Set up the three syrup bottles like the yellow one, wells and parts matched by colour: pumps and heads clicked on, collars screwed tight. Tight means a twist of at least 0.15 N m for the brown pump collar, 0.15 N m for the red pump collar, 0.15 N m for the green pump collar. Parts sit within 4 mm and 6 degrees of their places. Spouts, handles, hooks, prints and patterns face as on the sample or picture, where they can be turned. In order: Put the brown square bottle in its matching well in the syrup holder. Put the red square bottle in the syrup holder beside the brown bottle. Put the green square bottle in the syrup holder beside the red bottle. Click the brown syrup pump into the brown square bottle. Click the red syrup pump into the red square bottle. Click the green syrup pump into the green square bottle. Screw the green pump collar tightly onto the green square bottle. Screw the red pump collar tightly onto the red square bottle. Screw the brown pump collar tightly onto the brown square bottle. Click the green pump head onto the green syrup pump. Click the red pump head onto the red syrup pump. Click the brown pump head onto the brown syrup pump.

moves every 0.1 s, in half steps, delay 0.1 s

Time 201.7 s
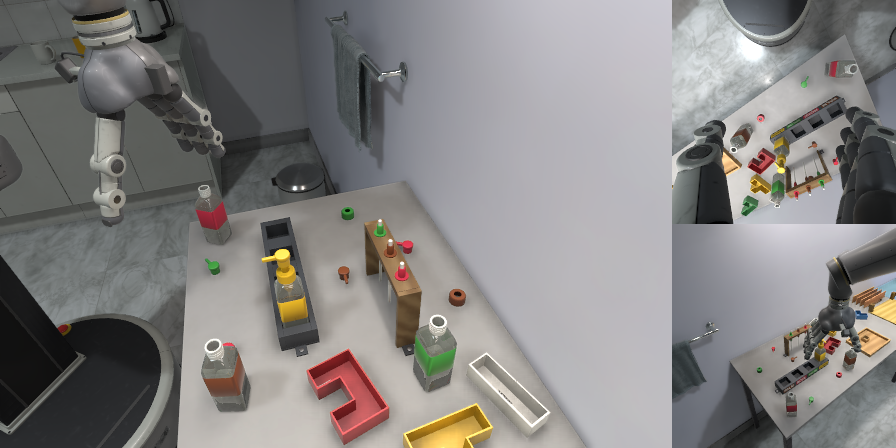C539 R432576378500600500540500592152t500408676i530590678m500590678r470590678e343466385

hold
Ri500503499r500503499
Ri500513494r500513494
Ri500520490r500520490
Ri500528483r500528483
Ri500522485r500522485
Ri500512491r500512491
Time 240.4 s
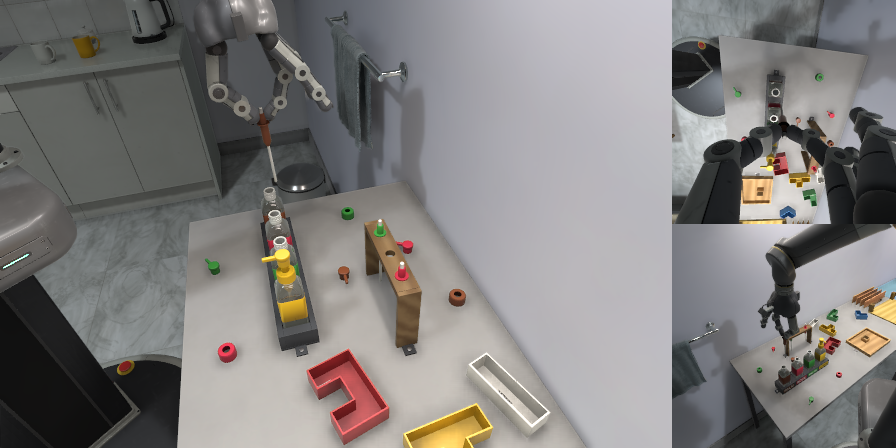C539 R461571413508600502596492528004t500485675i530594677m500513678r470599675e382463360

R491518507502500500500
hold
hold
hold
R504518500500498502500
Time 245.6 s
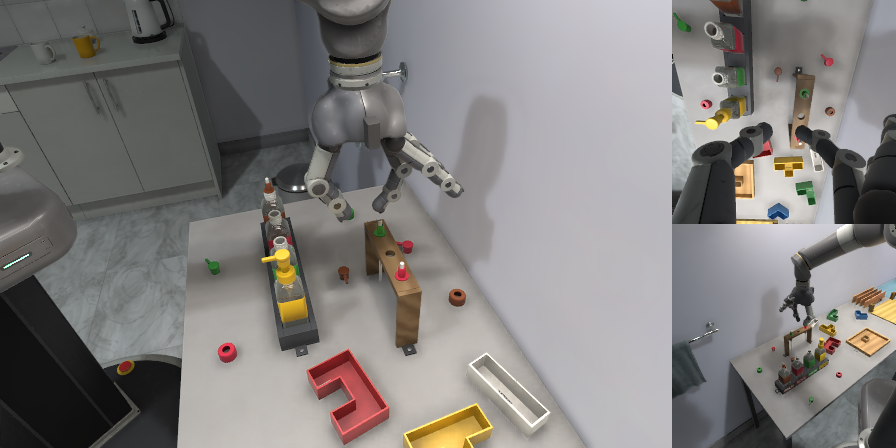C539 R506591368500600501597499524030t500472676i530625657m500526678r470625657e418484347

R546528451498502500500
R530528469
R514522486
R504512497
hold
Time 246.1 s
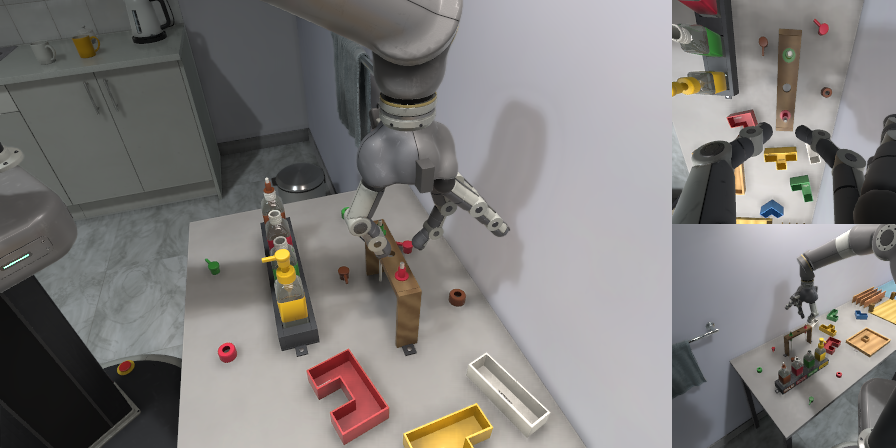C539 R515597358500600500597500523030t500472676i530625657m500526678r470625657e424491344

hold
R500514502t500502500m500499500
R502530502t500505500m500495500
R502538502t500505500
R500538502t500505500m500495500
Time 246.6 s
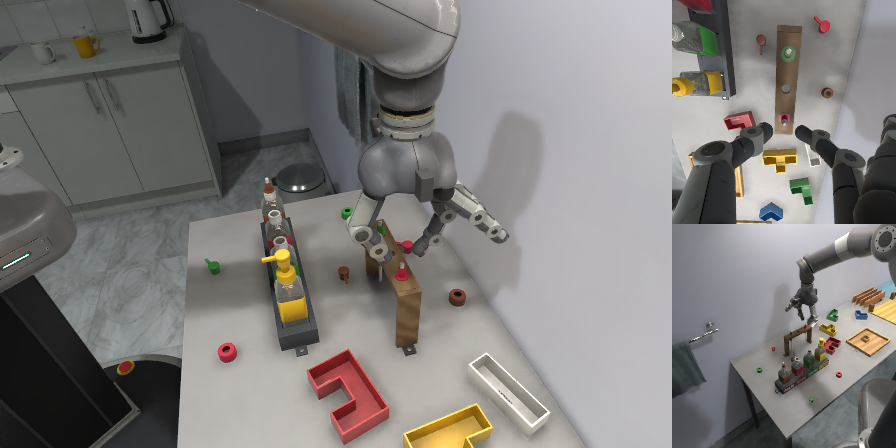C539 R515602359500600500597500523025t500475676i530625657m500523678r470625657e426493344

R500530500t500505500m500495500
R500520500t500505500m500495500
R498510500t500505500m500495500
Rt500505500m500495500
Rt500505500m500495500
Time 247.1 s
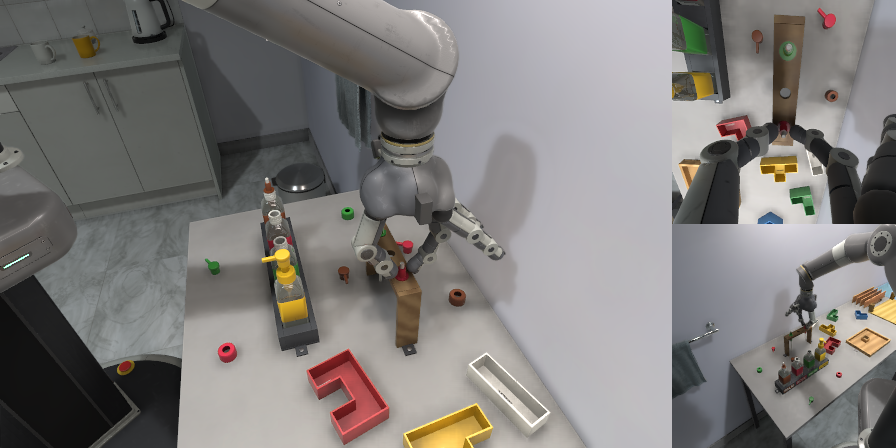C539 R515608359500600500597500523011t500482676i530625657m500516678r470625657e428495344

Rt500505500m500495500
Rt500509496i500497503m500485493r500497503
Rt500519490i500493506m500470483r500493506
Rt500527484i500493506m500459473r500493506
Rt500526485i500492506m500460475r500492506
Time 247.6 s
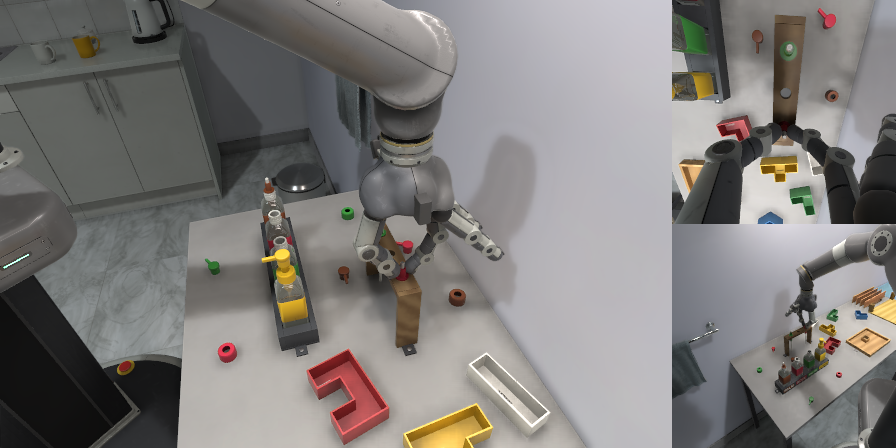C539 R515608359500600500597500523005t500485676i530622659m500513678r470622659e428494344

R500494500t500526486i500492506m500459475r500492506
R500472500i500492506r500492506
R500444500i500492505r500492505
R498418500i500492505r500492505
R498402500i500492505r500492505
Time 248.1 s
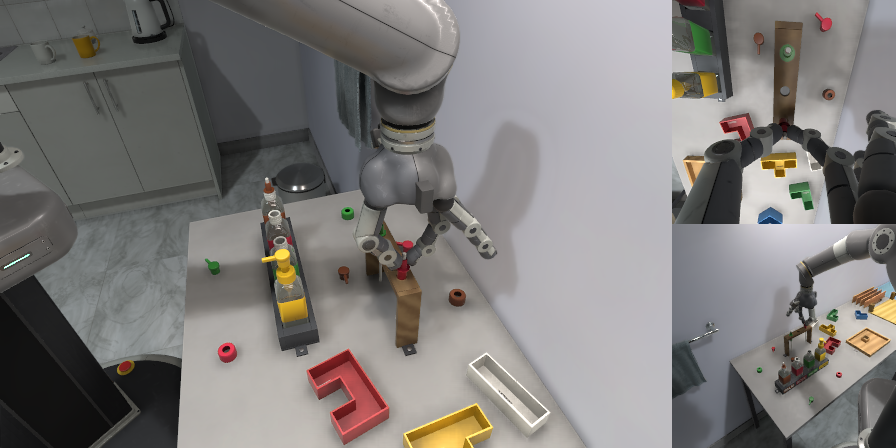C539 R515599359501600500597499523004t500486675i530608669m500513677r470609669e424490345

R500402500i500492505r500492505
R498412502
R485430510
R467444524
R442456543500498500500
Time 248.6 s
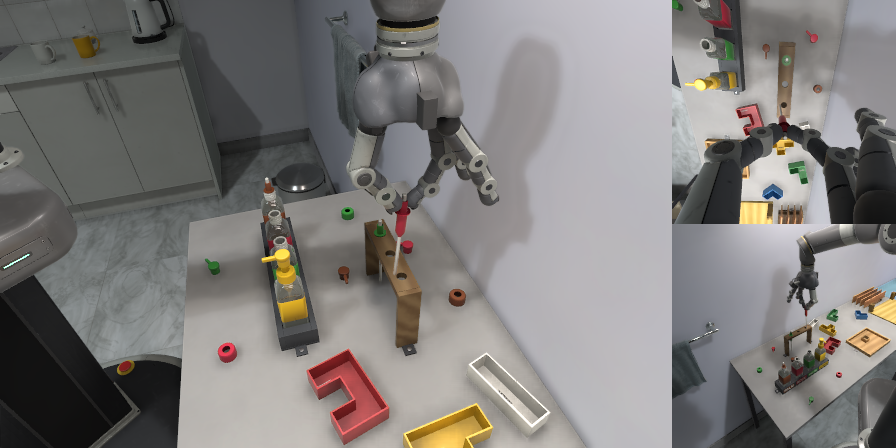C539 R513576361501600500597499523004t500486675i530600675m500513677r470600674e416482347

R425468555500498498500
R418476560500498496500
R416482562
R416488562502496498500
R415492564502496498500
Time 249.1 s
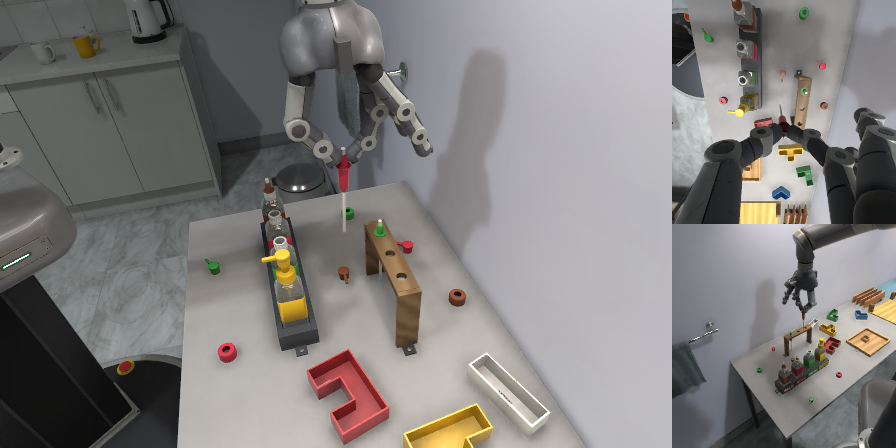C539 R491568377504600501597496525004t500486675i530600675m500513677r470600675e396468351

R414496562500498498500
R416502562500498498500
R422512557502498498500
R436520546502498498500
R458526531
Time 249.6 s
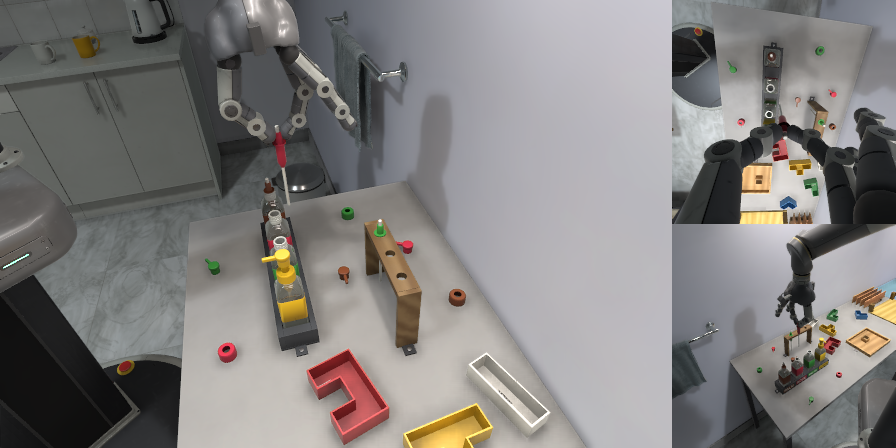C539 R469570394507600502596493527004t500486675i530600675m500513677r470600675e380462355

R478526515500498500500
R493516505
R498504502
hold
R500500500
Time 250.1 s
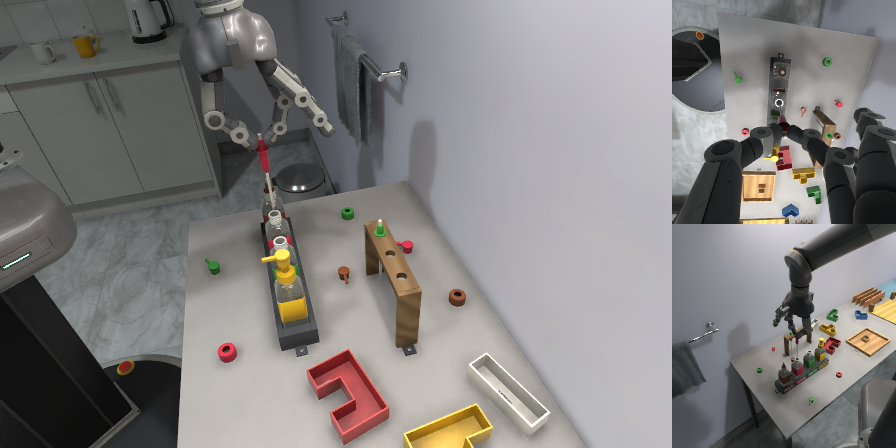C539 R464574397508600502596492528004t500486675i530599675m500513677r470600675e380462356

R500504498
R498518500502500500500
R496536500
R498556500
R500568500
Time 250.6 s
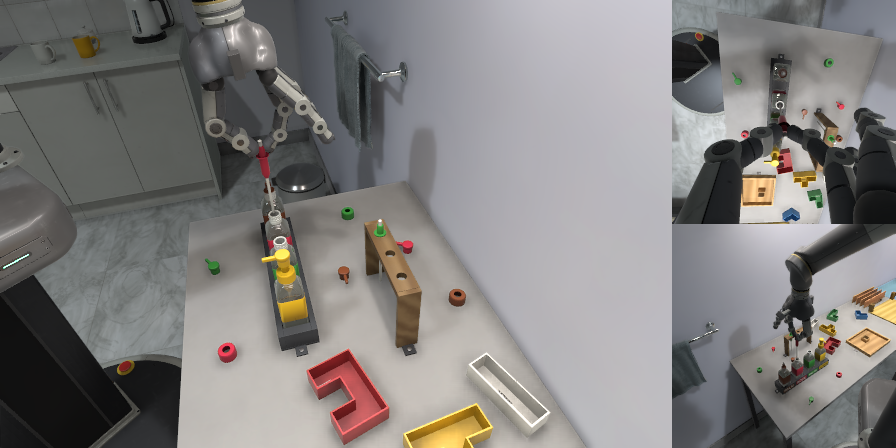C539 R464580397507600503596492528004t500486675i530600675m500513677r470600675e383463356

R500572500
R500570500
R498564500
R498556500
R500544498
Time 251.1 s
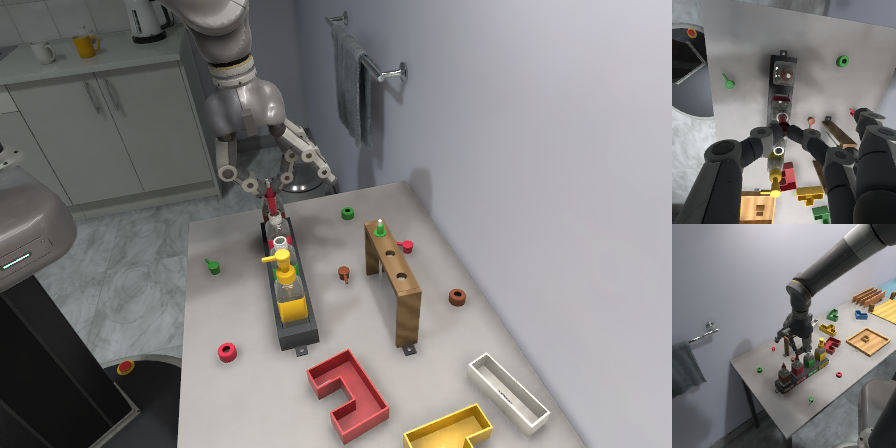C539 R464599397507600503596492528004t500486675i530599675m500513677r470600675e394468357

R500532498
R498522500
R498514500
R500514500
R500520500
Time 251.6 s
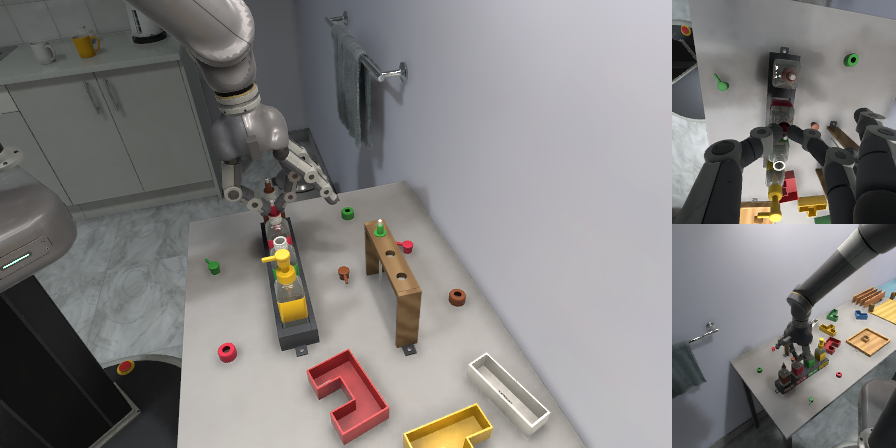C539 R464606397508600503596492528004t500486674i530599675m500513677r470600675e397469358

R500524500
R498530500
R498530500
R500528500500500502500
R500516500
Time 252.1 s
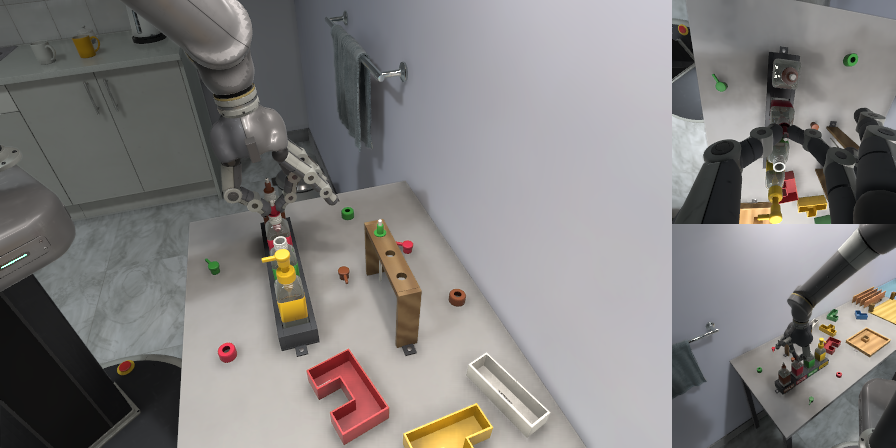C539 R464606397509600503595491528003t500487673i530599675m500513677r470600675e397469358

R498504500
R500504500
hold
hold
R498504500t500513494m500478490
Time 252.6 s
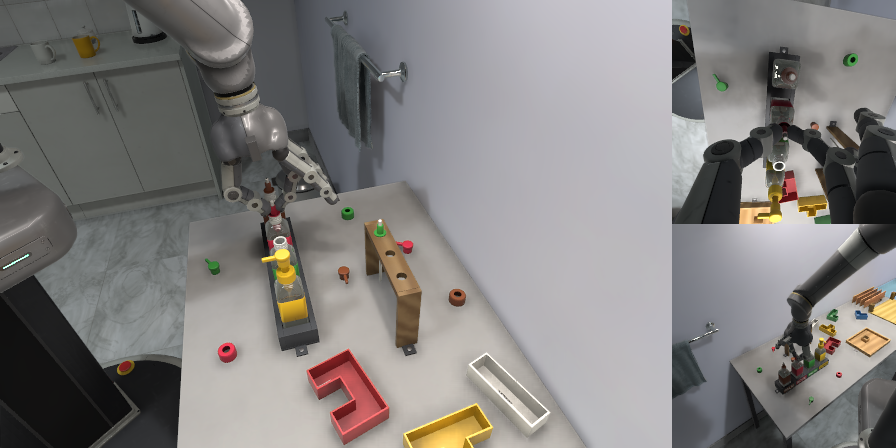C539 R464606397508600503596491528004t500486674i530599675m500513677r470600675e397469358

R498502500t500501500m500499500
Rt500498500m500501500
R500504500t500497500m500502500
Rt500496500m500502500
Rt500491501i500507496m500508500r500507496
Rt500489501i500514491m500510500r500514491
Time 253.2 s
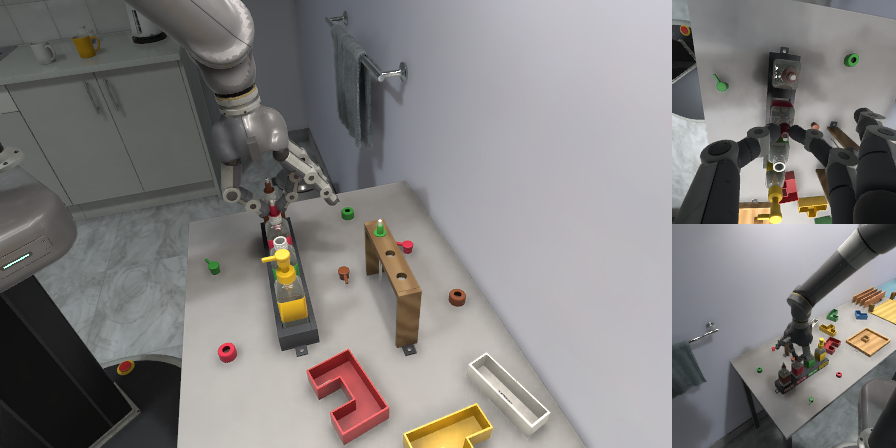C539 R464606397508600503596492528014t500481675i530601674m500518678r470601674e397469358

Rt500492501i500514491m500507500r500515490
Rt500495501i500514490r500514490
R500484500i500513490r500512490
R500460500i500510492r500509493
R506446497t500499500r500506495
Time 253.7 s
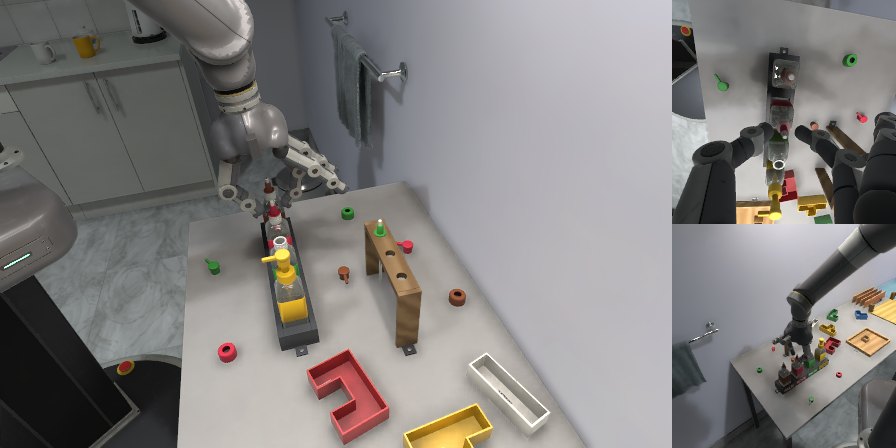C539 R464604397508600503596492528028t500473676i530620661m500525678r470620661e396469358

R519446492
R542458487500502504500i500501499
R571470479r500502498
R590482473498502504500
R596490472497504506500i500502498r500504496
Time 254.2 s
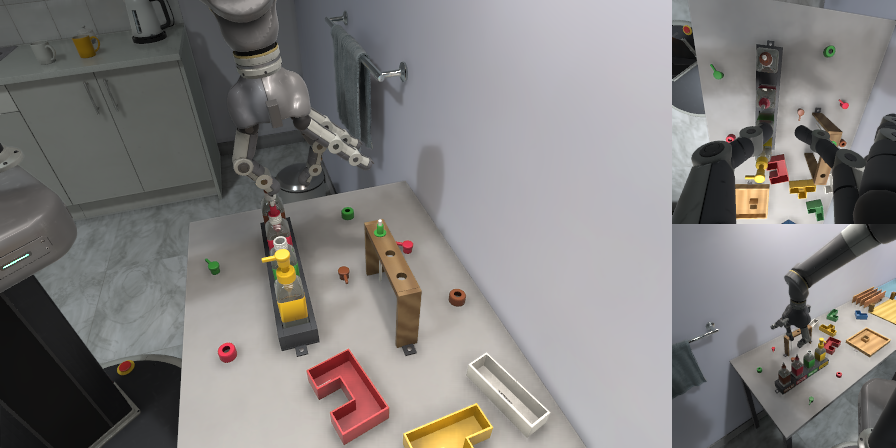C539 R479591392506600502596494527029t500472676i530623659m500525678r470622660e399470355

R598498472497504506500i500502498
R598504470500504504500
R590510473500504502500r500504496
R580516476498502502500i500503497r500503497
R559522483
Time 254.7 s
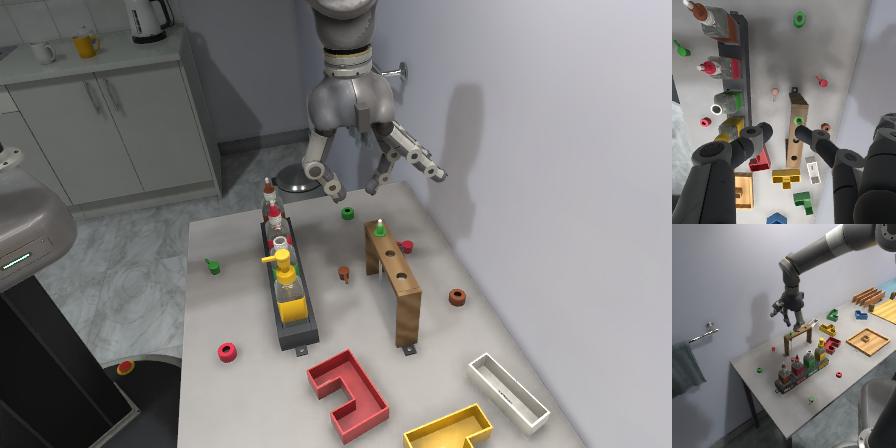C539 R502592385501600501597499524029t500472676i530622659m500525678r470622660e415481354

R535528490500502500500
R515520496
hold
Rr500503497
R498498500
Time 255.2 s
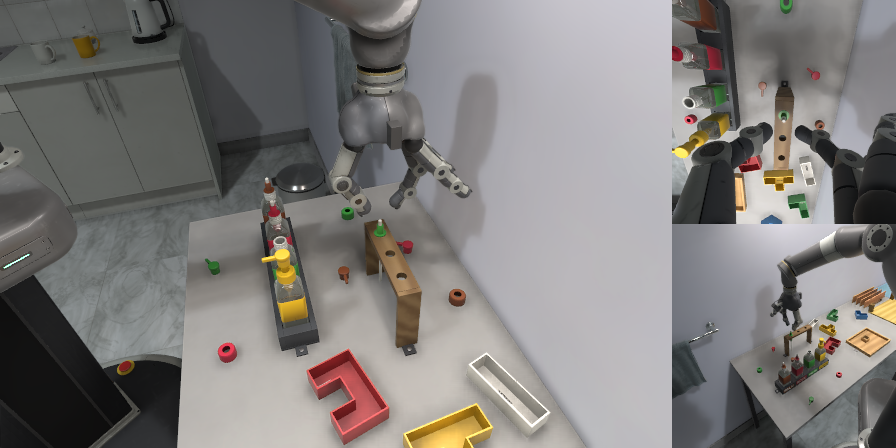C539 R509597383500600501597500523029t500472676i530622659m500525678r470621660e423489354

Rt500501500i500502498r500504496
R498510500t500505500m500496500
R498526500
R500538500498498500500t500505500
R500540500t500505500m500496500
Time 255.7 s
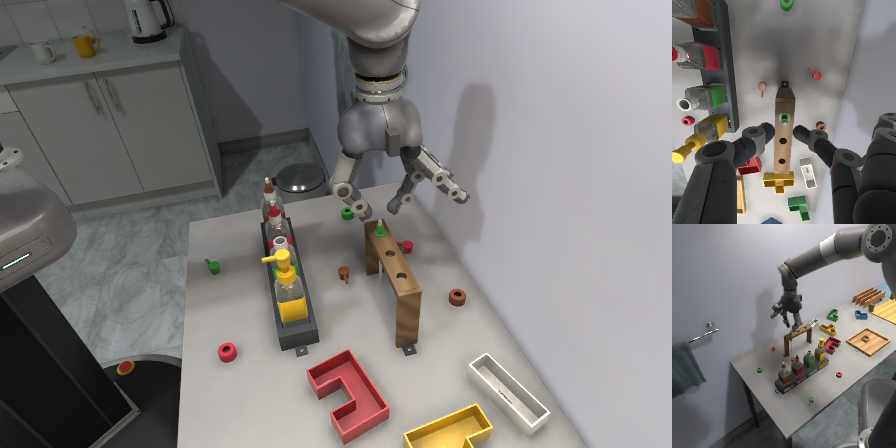C539 R509602383500600500597500523022t500477676i530621660m500522678r470620661e424490355

R500536500500500500500t500505500m500496500
R500526498t500505500m500496500
R500514498t500505500m500496500
Rt500505500m500496500
R498500500t500505500m500496500
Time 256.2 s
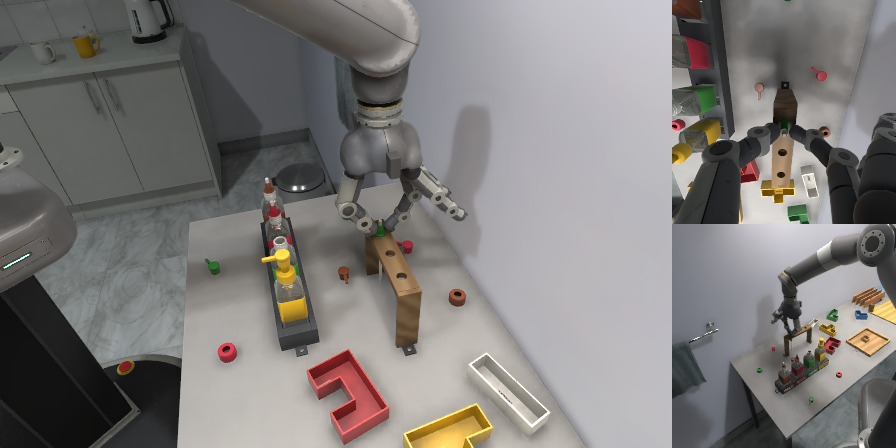C539 R509608383500600500597500524010t500483676i530621660m500517678r470620661e426493355

Rt500501500m500501500
Rt500509496i500501499m500485494r500502498
Rt500518491i500498502m500471485r500499501
Rt500524487i500494505m500463479r500495504
Ri500492506m500464479r500493505
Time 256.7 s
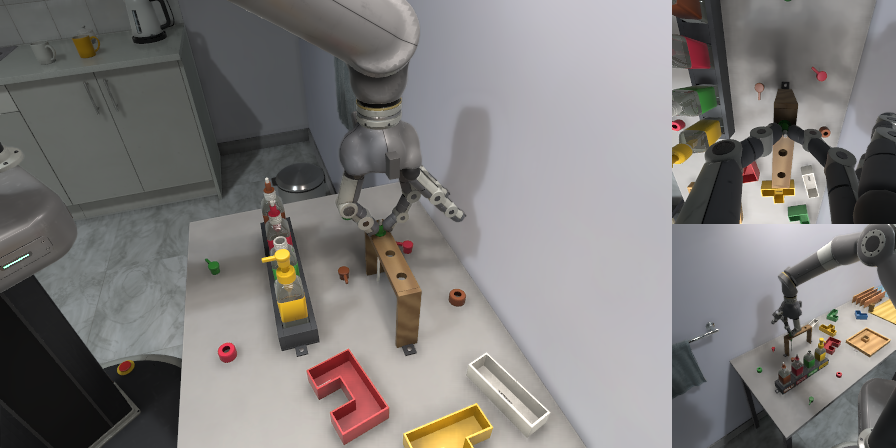C539 R509608383500600500597500523004t500486675i530619662m500514677r470618663e426493355

Rt500524487i500491506m500462478r500493505
R500482500i500493505r500493505
R500456500t500525487i500492505m500461477r500492505
R498428500i500492505
R498408500
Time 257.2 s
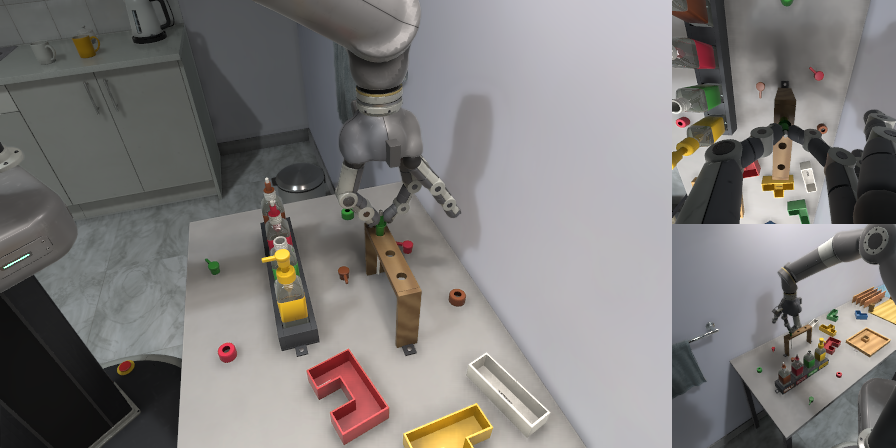C539 R509599383500600500597500524004t500487674i530606671m500514677r470606671e423489355

R500402500i500495503m500460476r500495502
R500408500
R488424499i500497501r500495503
R466442496500498500500r500494503
R438458492500498498500
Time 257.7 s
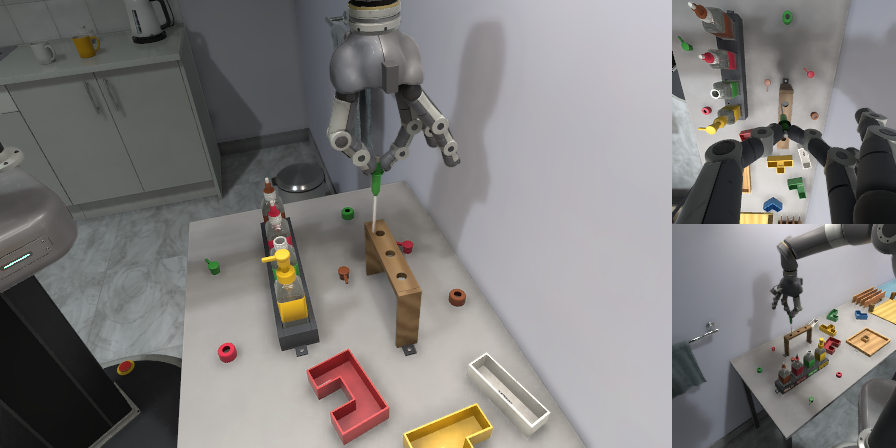C539 R506576383501600500597499524004t500487674i530600674m500514677r470599675e414480354

R413468489500498496500i500496501r500497501
R401476488502496496500i500496502r500498501
R397482485502496496500
R401492486500496496500
R409500489500496498500
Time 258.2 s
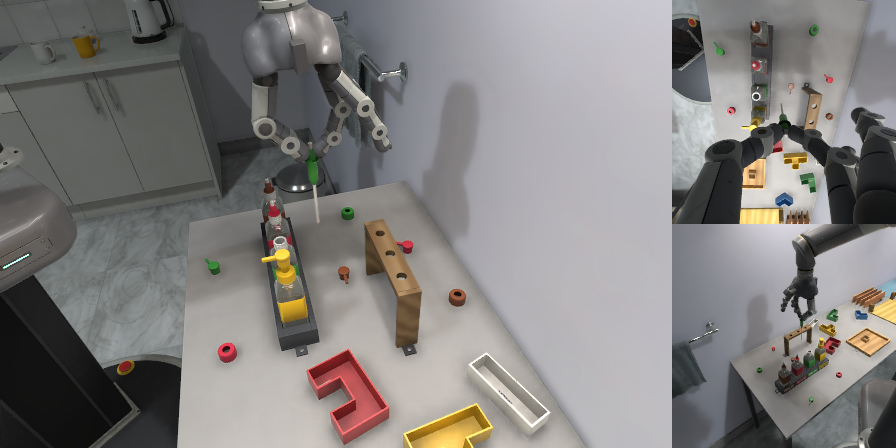C539 R479570380506600502596493527004t500487674i530596676m500514677r470595677e387464352

R433510492
R460520495500498500500
R482520498
R494508499
hold
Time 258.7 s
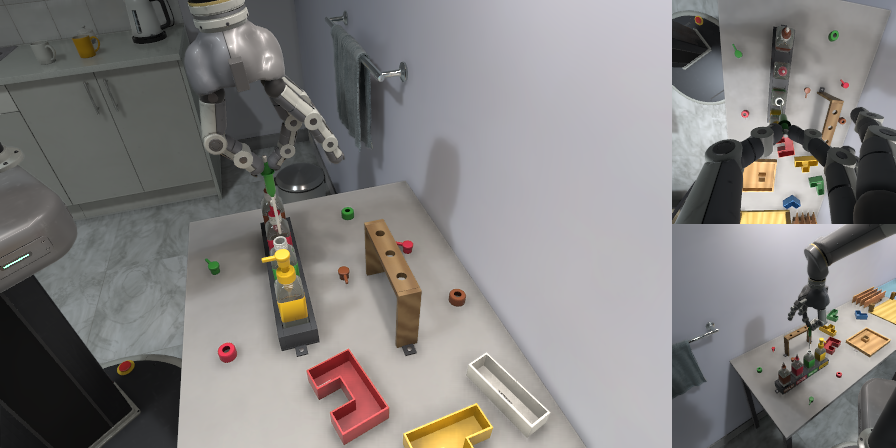C539 R469574378507600502595493529004t500487674i530596676m500514677r470595677e378461352

hold
R498518500502500502500
R498538500
R500556500
R500566502
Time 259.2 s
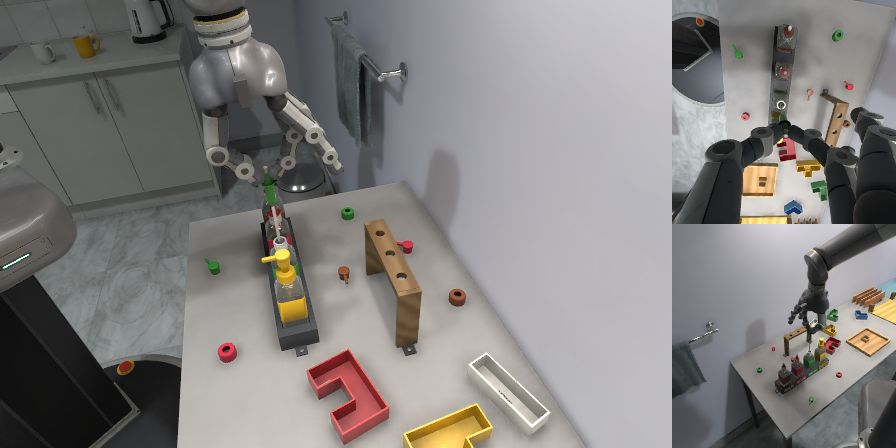C539 R468581378506600503596494529004t500487674i530596676m500514677r470595677e383463351

R500570500
R500570500500500500500
R498564500
R498556500
R500542500
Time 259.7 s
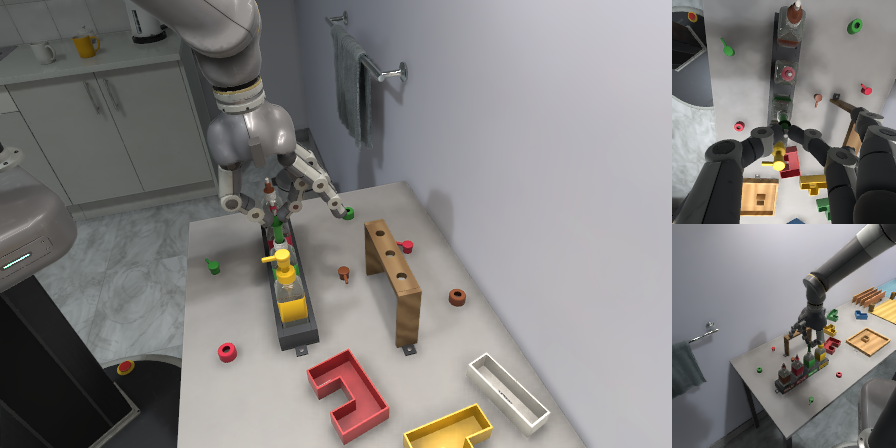C539 R468600378505600502596494529004t500487674i530596676m500514677r470595677e394467351

R500532500
R498522500
R500516500
R500512500
R500514500
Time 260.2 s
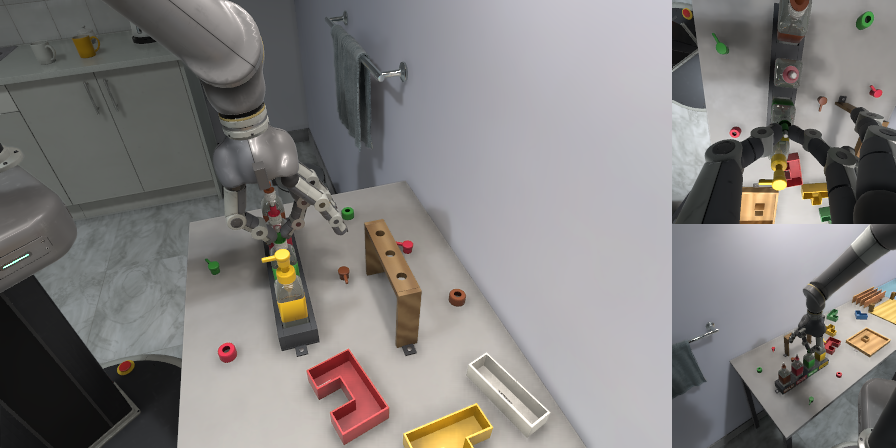C539 R468606378506600503596494529004t500487674i530596676m500514677r470595677e397469351

R500520502
R500524502
R500526502
R500524502
R500512502
R500500502
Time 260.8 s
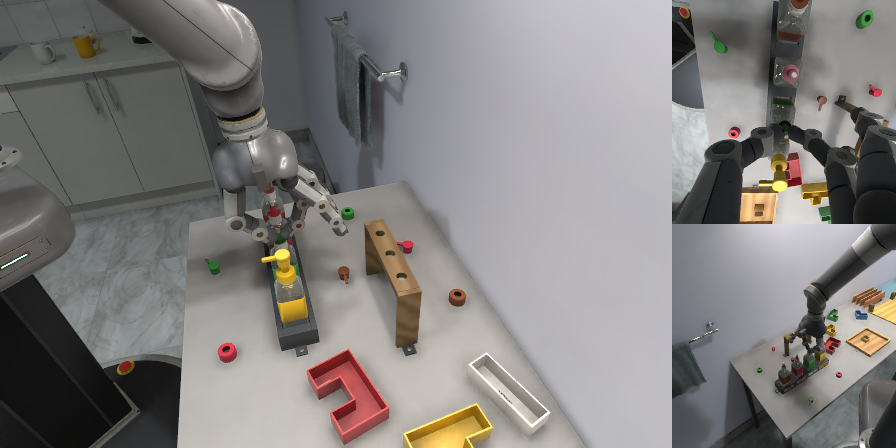C539 R468606378507600503596493529003t500487674i530596676m500514676r470595677e397469351

R500498502
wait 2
Rt500513494m500479490
R500498500t500501500m500499500
Rt500499500m500501500
Rt500497500m500502500
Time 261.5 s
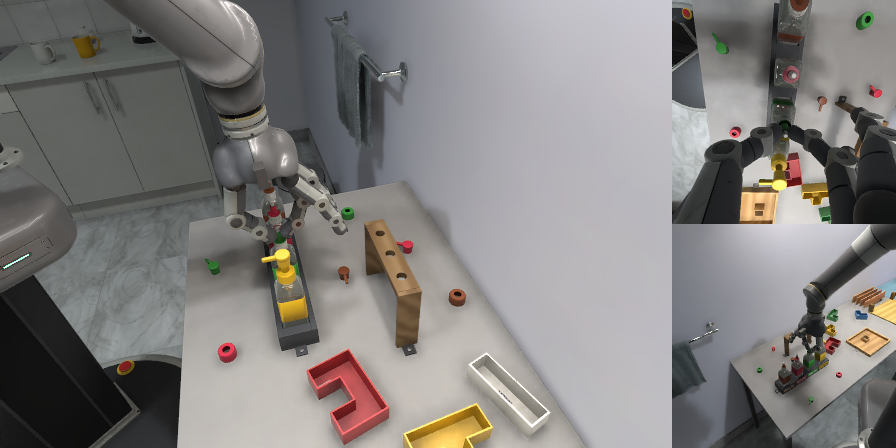C539 R468605378506600503596494529006t500486675i530596676m500515677r470595677e397469351

Rt500496499m500502499
Rt500490500i500508496m500507500r500509496
Rt500481501i500517490m500517501r500517491
R500494500i500520487m500515501r500521487
R500470500i500516489r500517488
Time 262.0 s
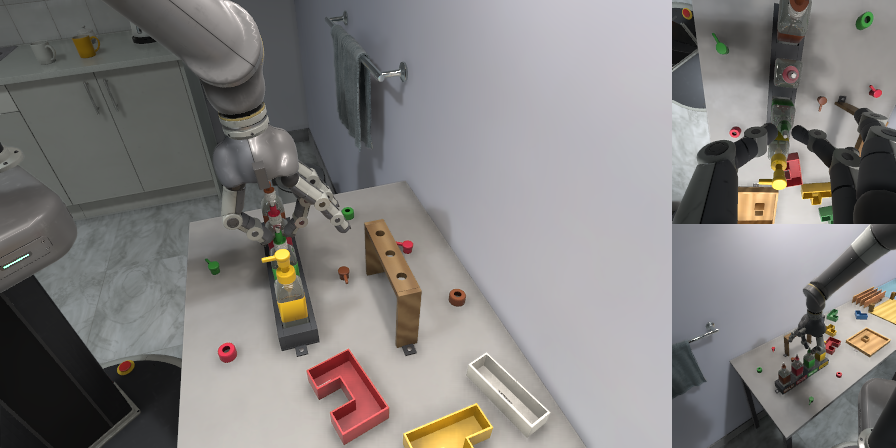C539 R468605378506600503596494529024t500476675i530603673m500523677r470603673e397469351

R500444502i500513491r500513489
R505438511500492500500i500508494r500509493
R513448526500484502500i500505495r500506495
R526474552500476502500t500499500i500502498
R535502573498468502500i500505496
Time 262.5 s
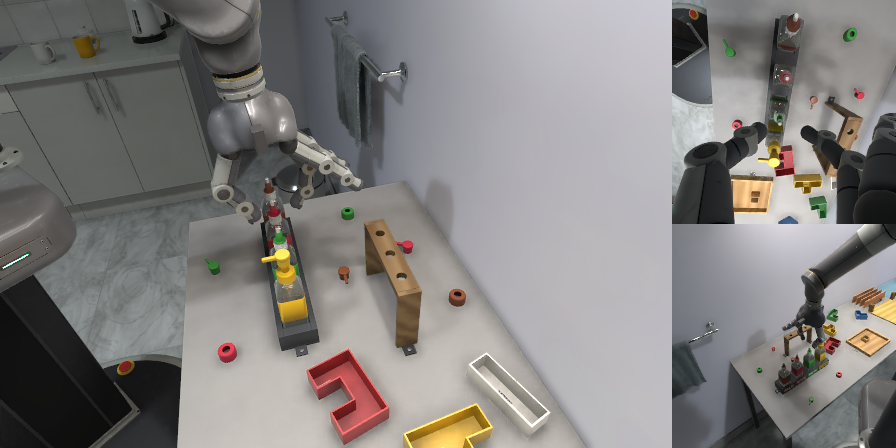C539 R471592383505600503593494537045t500465676i530620661m500533678r470624657e392467352

R540528584498460504500i500505496
R544542588498454502500
R542550588498452500500
R540554586500450500500i500501499
R540558584500448500500
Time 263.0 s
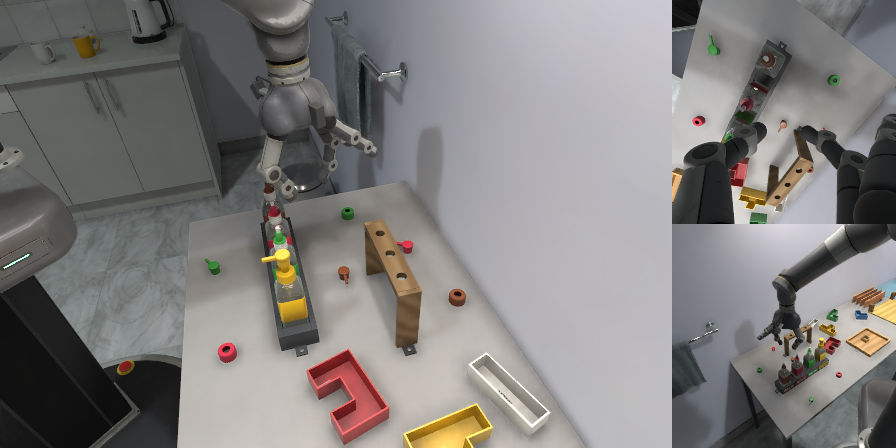C539 R481600404502600502573497568046t500464676i530624658m500533678r470625657e409477358

R540562582498450500500
R539564579498452500500
R535566575498454500500
R532568564500460498500
R526564552500470498500
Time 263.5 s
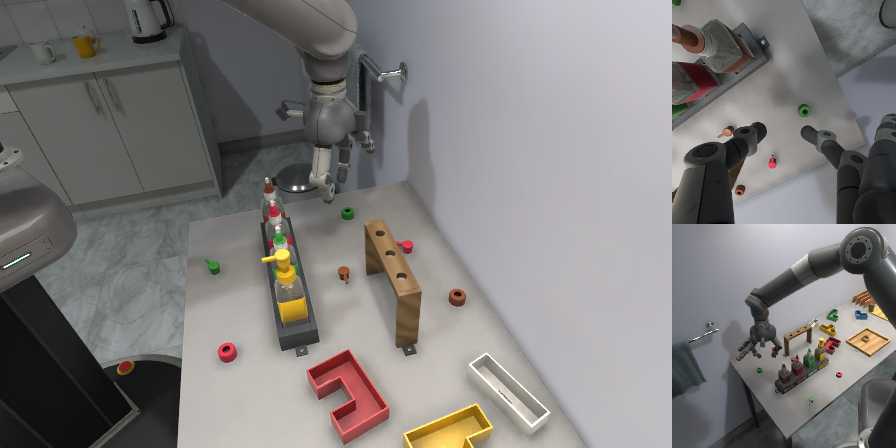C539 R492619428499600500530500595046t500464676i530623658m500533678r470625657e431502372

R516552532500480498500
R508538515500488498500
R503518504
R500504500500498498500
hold
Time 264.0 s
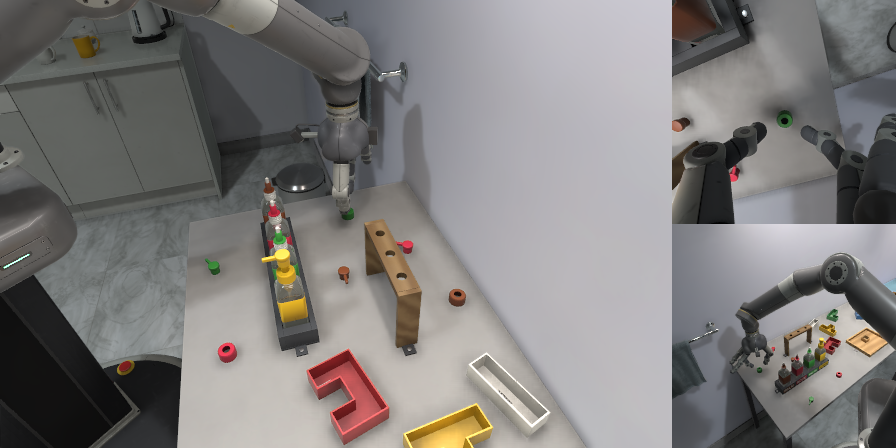C539 R496630435499600499516501599046t500464676i530623658m500533678r470625657e434511377

hold
R500512500t500505500m500495500
R500526500
R500534500t500505500
R500532500502500498500t500505500m500495500
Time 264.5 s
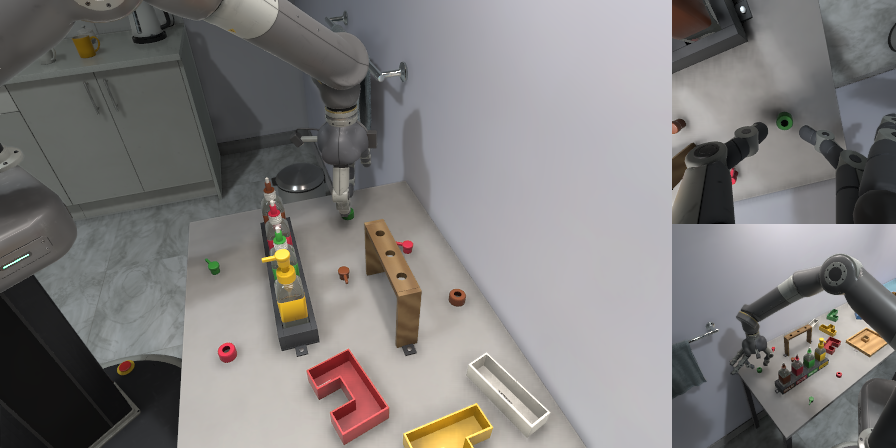C539 R496634435500600499516501599038t500468676i530623658m500529678r470625657e435513377

R500526500t500505500
R500518498t500505500m500495500
R500508500500500500500t500505500m500495500
R498502500t500505500
Rt500505500m500495500
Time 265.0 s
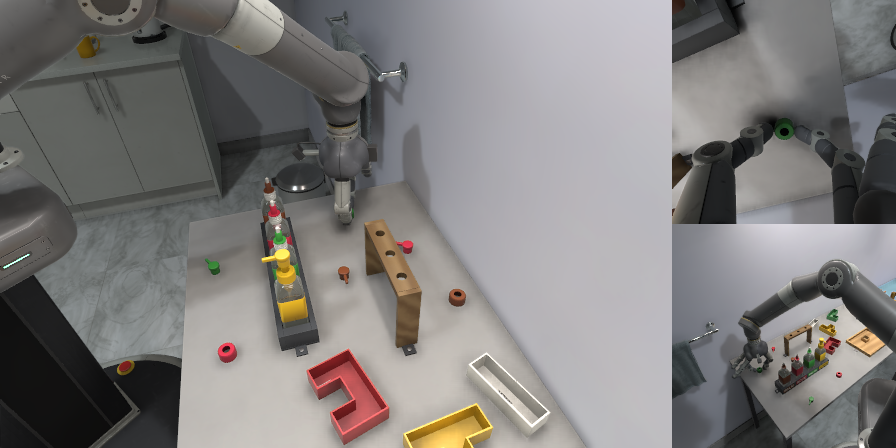C539 R496639435500600500516500599026t500474676i530623658m500523678r470625657e436515378

Rt500504499i500501499m500492498r500499501
Rt500514494i500498502m500476490r500495504
R500500500t500524489i500494505m500462480r500493506
Rt500527487i500491507m500459477r500493506
Rt500528487i500491507m500458477r500492506
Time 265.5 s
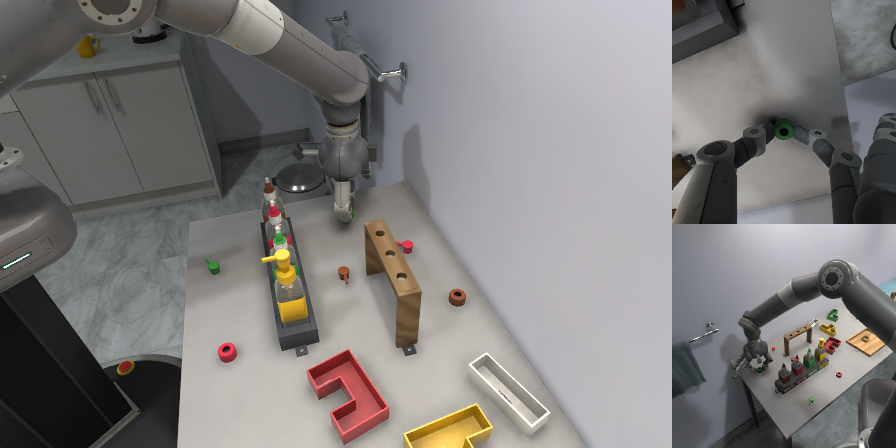C539 R496639435500600500516500599021t500477675i530621661m500521677r470620661e436515378

R500494500t500527488i500494505r500492506
R500472500i500497502r500492506
R500448500r500492505
R498434498500496500500i500498501r500493505
R495430491500490500500i500497502
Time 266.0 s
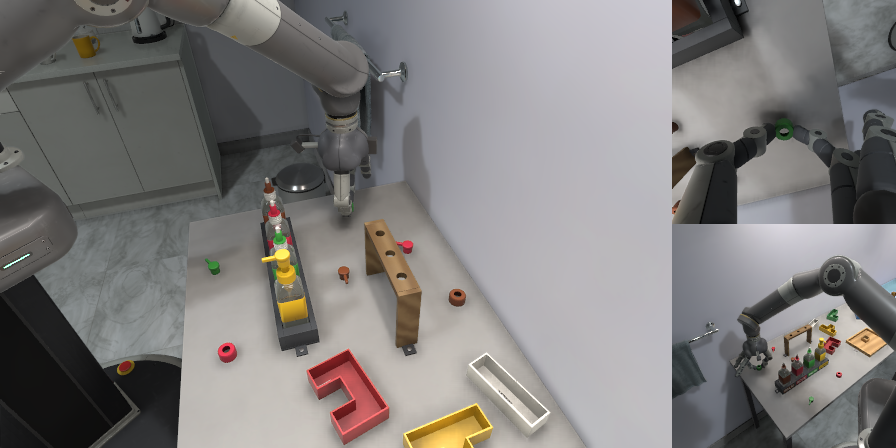C539 R496631435501600500515500599020t500478675i530609670m500521677r470608670e434509376

R486428470500476500500i500497502r500496502
R474430446500462500500i500497502r500502499
R466436429502448502500i500499501r500502498
R463442423502438502500r500499500
R462448419502434502500
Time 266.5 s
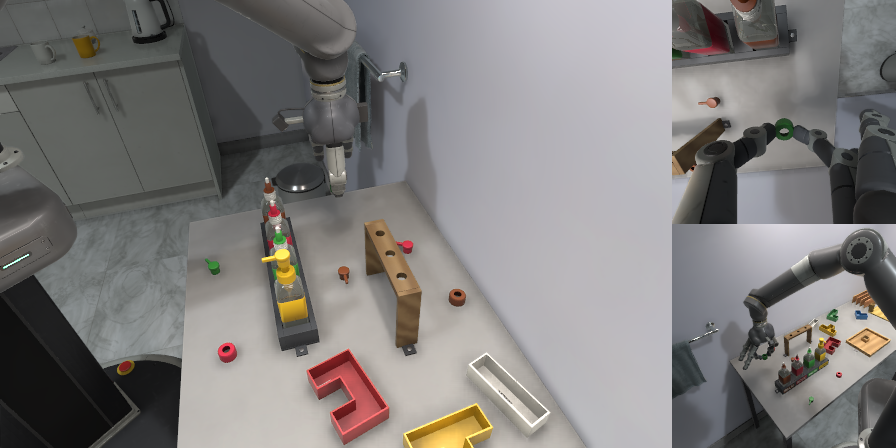C539 R490612422501600502480499598020t500478675i530606672m500521677r470606671e425492360

R460450416500432502500i500502499r500495503
R458454414500430502500r500495503
R458456412500430502500e455462424
R459460410501432504500e453466428
R459466410501436504500e449468439
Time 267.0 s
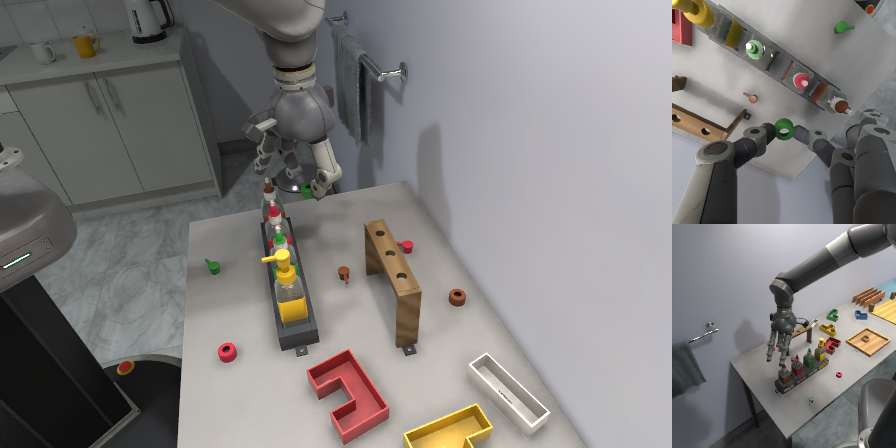C539 R478599399499600503424498565020t500478675i530606671m500521677r470600675e412479340

R460476416500446502500e450472449
R463488427500456502500
R474514448500470504500
R488538470500482502500
R496546487
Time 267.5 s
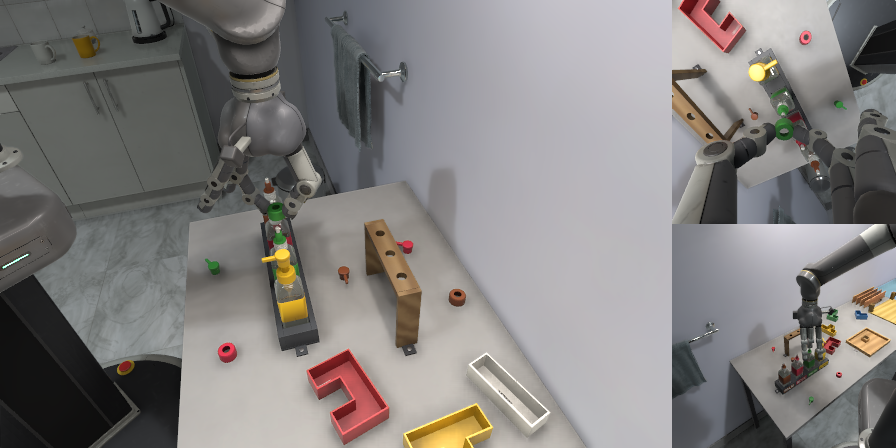C539 R469597380497600502404496528020t500478675i530606671m500521677r470599675e404475330

R498538498498498502500
R500520500
hold
hold
hold
